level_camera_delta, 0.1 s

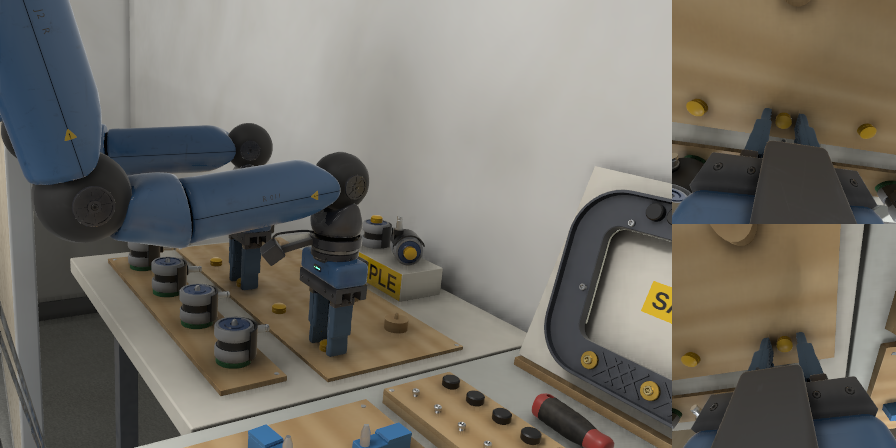R 18 402 861, 0 100 0, 53 0 -85, 35. L -128 403 1083, 0 100 0, 53 0 -85, 35. Base. Camera 417, 2 27 96, 100 -7 0

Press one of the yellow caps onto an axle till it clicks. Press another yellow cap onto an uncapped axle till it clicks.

R500501500500500500500 L500500500500500500499 B500500500
